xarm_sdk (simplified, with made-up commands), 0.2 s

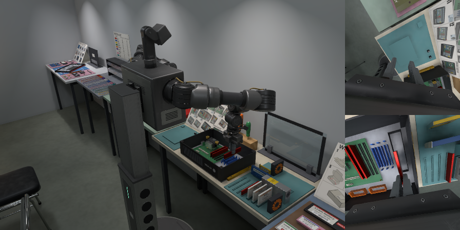R 411 -221 138, 0 0 -100, 3 -100 0, 5. L 372 374 232, 0 0 -100, 80 -61 0, 33. Base. Camera -601 -1277 1054, 46 78 -42, 84 -53 -7
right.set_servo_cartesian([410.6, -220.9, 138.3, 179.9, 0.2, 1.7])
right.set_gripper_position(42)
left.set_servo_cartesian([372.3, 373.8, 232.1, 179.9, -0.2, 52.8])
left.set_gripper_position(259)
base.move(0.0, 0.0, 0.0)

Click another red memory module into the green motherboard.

right.set_servo_cartesian([431.4, -158.4, 118.1, 180.0, 0.0, 1.5])
right.set_gripper_position(0)
left.set_servo_cartesian([372.2, 373.5, 232.0, 179.9, -0.2, 52.8])
